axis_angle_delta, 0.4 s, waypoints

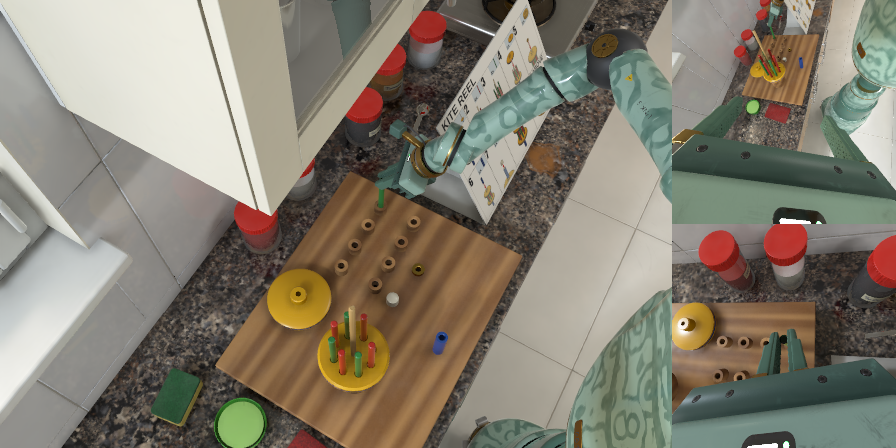R 485 -485 171, 61 -10 -79, -16 -99 0, 11. L 403 261 511, 7 -74 -67, -88 27 -39, 110. Camera 442 228 1325, 10 -46 -88, -99 -14 -3

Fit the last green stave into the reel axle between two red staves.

right position: 0.0 0.0 1.5; gripper: 0.0
left position: 0.0 0.0 0.0
